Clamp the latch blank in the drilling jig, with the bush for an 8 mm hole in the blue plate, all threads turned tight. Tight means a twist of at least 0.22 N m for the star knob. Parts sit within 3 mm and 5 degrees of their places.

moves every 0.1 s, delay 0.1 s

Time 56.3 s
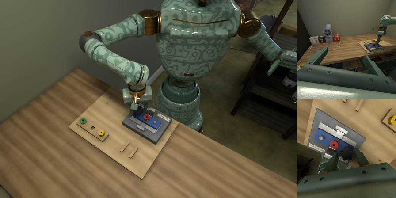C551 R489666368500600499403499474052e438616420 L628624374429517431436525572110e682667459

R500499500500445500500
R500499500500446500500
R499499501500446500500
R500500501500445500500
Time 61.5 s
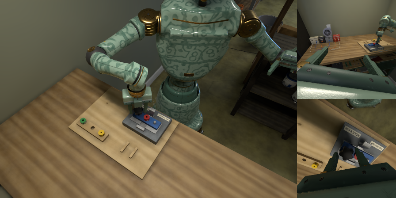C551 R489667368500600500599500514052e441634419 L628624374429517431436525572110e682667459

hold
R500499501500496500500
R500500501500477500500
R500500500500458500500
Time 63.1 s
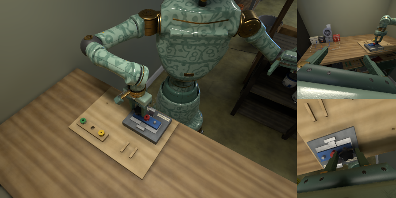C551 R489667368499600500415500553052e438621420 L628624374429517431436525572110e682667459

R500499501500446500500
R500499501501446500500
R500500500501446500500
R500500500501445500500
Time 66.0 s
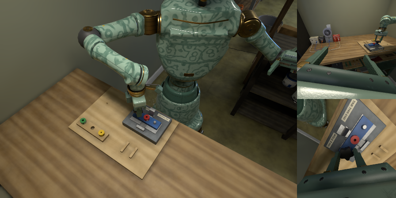C551 R489667368499600500514500401041e438612421 L628624374429517431436525572110e682667459

R501500500500555500500
R501500500499555500500
R501500500499556500500
R500500499499556500500
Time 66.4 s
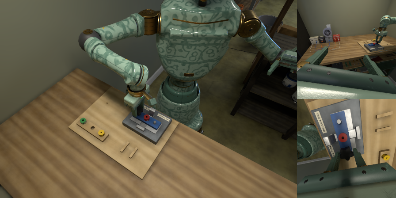C551 R489667368500600500437500422041e438615420 L628624374429517431436525572110e682667459

R500500499499555500500
R500500499499555501500
R500500499499556501500e501504499
R500500499499556501500
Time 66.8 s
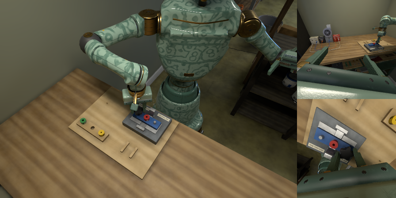C551 R489667369500600500400500493041e438618420 L628624374429517431436525572110e682667459

R500500499499555501500
R500500499499555501500
R500500499499555501500
R499500499500556501500
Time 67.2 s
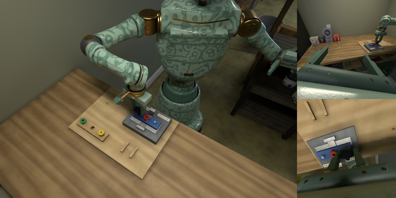C551 R489667369501600500427501568041e438621420 L628624374429517431436525572110e682667459

R499500499500556501500
R499500499500555501500
R499500499500555501500
R499500499500556501500
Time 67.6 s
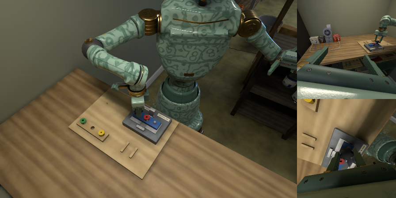C551 R490667368501600500500500600041e439625420 L628624374429517431436525572110e682667459

R499500499500556501500
R499500499499555501500
R499500500499555501500
R499500500499556501500
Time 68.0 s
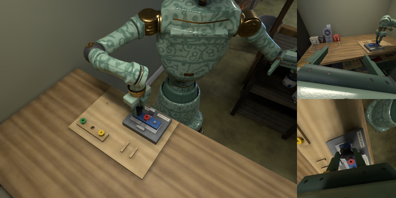C551 R489667368500600500573500568041e440630419 L628624374429517431436525572110e682667459

R499500500499552501500e505515498
R499500500499533501500
hold
hold
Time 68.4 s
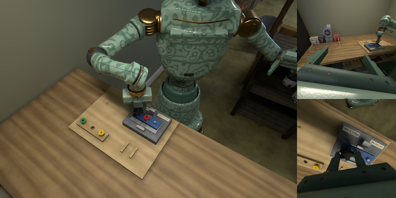C551 R489667368501600500600499505041e441635419 L628624374429517431436525572110e682667459

R499500500500500501500
hold
hold
R499500500500500501511
hold
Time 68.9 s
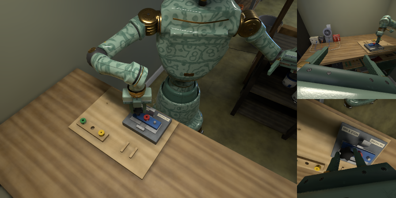C551 R489667368501600500600499504041e441635419 L628624374429517431436525572110e682667459

hold
hold
R500499501500496501500
R500499501500478501500
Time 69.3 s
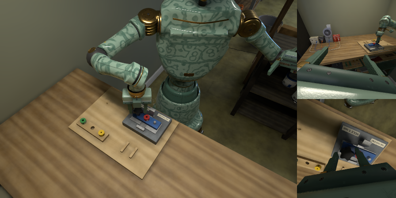C551 R489667368500600500600500504052e441635419 L628624374429517431436525572110e682667459

R500499500500460500500
R500499500500451500500
R500500500501449500500
R501500501501449500500
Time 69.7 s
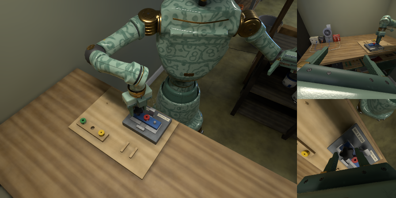C551 R489667368499600499581501558052e440632419 L628624374429517431436525572110e682667459

R501499501501450499500
R500499501500450499500
R499500500500449500500
R500500501500449500500
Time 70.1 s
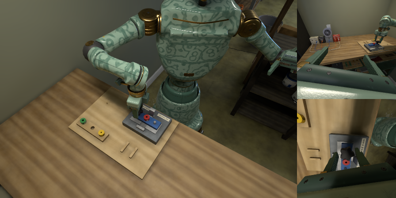C551 R489667368500600499520501598052e439627419 L628624374429517431436525572110e682667459

R500499501500449500500
R500499501500449500500
R500499500501450500500
R500500500501450500500
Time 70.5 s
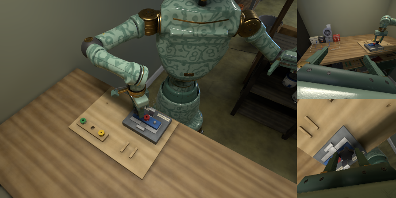C551 R489667368500600500447500585052e438623420 L628624374429517431436525572110e682667459

R500500500500449500500
R500499501500449500500
R500499501500449500500
R500499500500449500500
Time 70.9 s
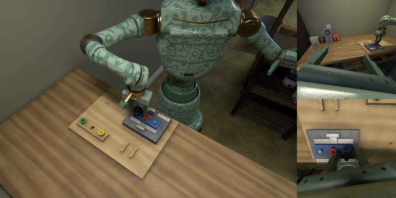C551 R489667368499600500403499525052e438620420 L628624374429517431436525572110e682667459

R500499501500450500500
R500500501500449500500
R500500501501453500500
R500499500501470500500
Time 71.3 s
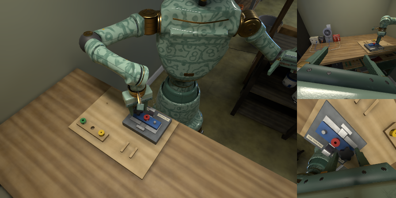C551 R489667368499600499412499453052e438616420 L628624374429517431436525572110e682667459

hold
hold
R500500501499500500479
hold
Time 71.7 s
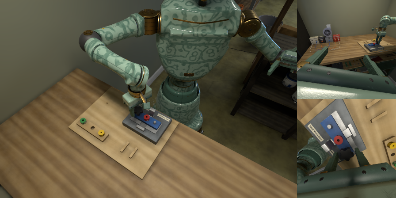C551 R489667368499600500422499438052e438615420 L628624374429517431436525572110e682667459

hold
hold
R499499500500504500500
R500499500500521500500
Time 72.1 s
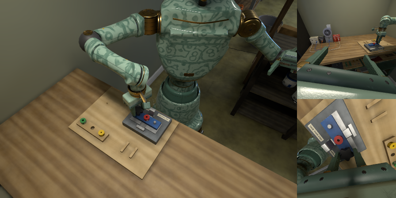C551 R489667368499600499421499438041e438615420 L628624374429517431436525572110e682667459

R500499500500539500500
R500499500500547500500
R500499500499549500500
R500499500499549500500
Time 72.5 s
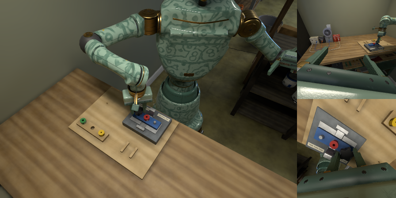C551 R489667368499600500401499489041e438617420 L628624374429517431436525572110e682667459

R500499500499549500500
R500499500499549500500
R500499500499549500500
R500500500499549500500
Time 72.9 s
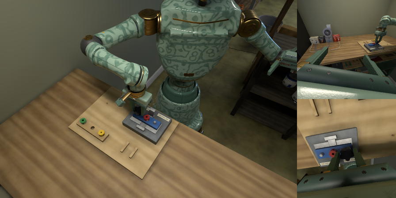C551 R489667368500600500419500558041e438621420 L628624374429517431436525572110e682667459

R500500500499547501500
R500499499499538501500
R500499499499528501500
R500499499499523500500
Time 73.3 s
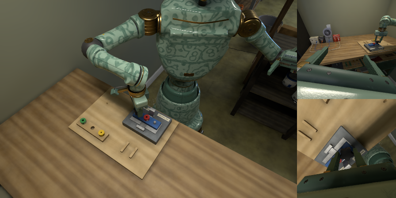C551 R489667368500600500467500595041e439624420 L628624374429517431436525572110e682667459

R500499499499522501500
R500499499499522501500
R500499499499522500500
R500499499499523500500
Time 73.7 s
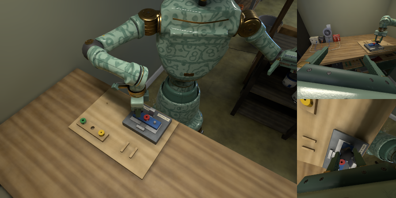C551 R489667368500600500500500600041e439625420 L628624374429517431436525572110e682667459

R500499499499522501500
R500499499499516501500
R500499499499511500500
R500500500500499500500
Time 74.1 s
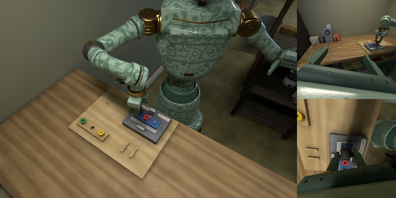C551 R489667368500600500526500597041e439627419 L628624374429517431436525572110e682667459

hold
hold
hold
hold
R500500500500504500500
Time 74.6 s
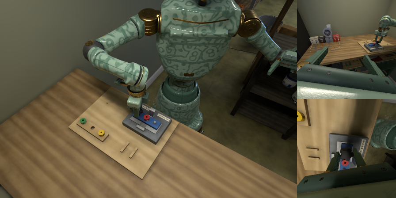C551 R489667368500600500525500597041e439627419 L628624374429517431436525572110e682667459

R500500500500509500500
R500500500500508500500
hold
hold
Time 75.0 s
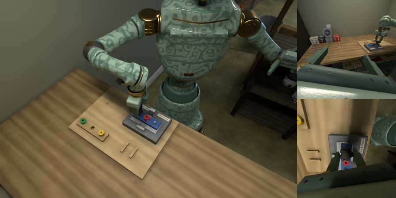C551 R489667368500600500531500595041e439627419 L628624374429517431436525572110e682667459

R500500500500502500513
hold
hold
hold
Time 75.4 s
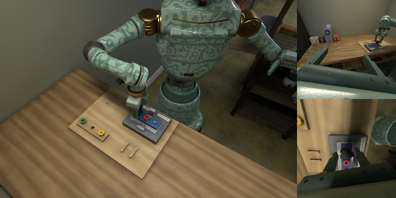C551 R489667368500600501533499594054e439627419 L628624374429517431436525572110e682667459

R500497501
R500487501
R500476502498500500507
R501466507492500501500
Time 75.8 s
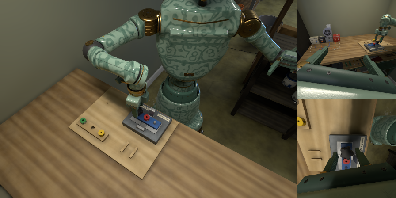C551 R489664368500600500533500594054e439626419 L628624374429517431436525572110e682667459

R502460513487500502506
R503462516484500502500
R503469516483500502503
R502478513486499502500
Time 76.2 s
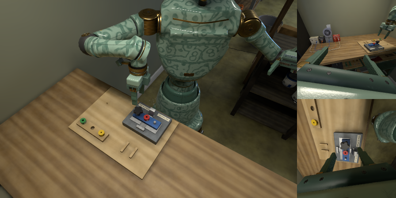C551 R490648374498598480533520592070e436620423 L628624374429517431436525572110e682667459

R501485509491499501500
R500492505496500500500
R500497502
R500499500500500500500
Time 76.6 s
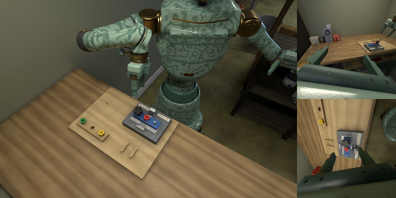C551 R490643377497595468532531589070e433619428 L628624374429517431436525572110e682667459

hold
hold
hold
hold
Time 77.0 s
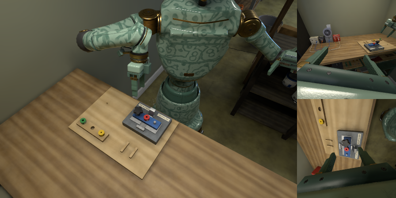C551 R490643377497595468532531589070e433619428 L628624374429517431436525572110e682667459

hold
hold
hold
hold
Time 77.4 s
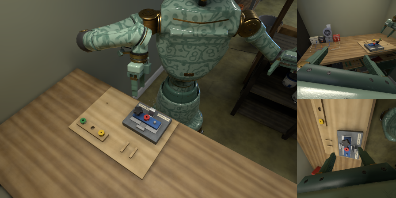C551 R490643377497595468532531590070e433619428 L628624374429517431436525572110e682667459

done
